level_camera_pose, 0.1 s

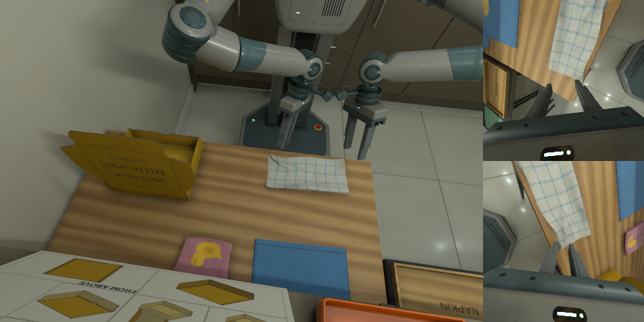R 143 758 541, -16 92 -37, -56 -39 -73, 26. L 366 737 495, 4 92 -40, -34 39 86, 59. Base. Camera 835, 1 85 52, 100 -1 0
R536689385484592463444461427026 L591684374504592460466539586059 B500500500

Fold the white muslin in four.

R540689382484594471429468437029 L594682367507594467450532580066
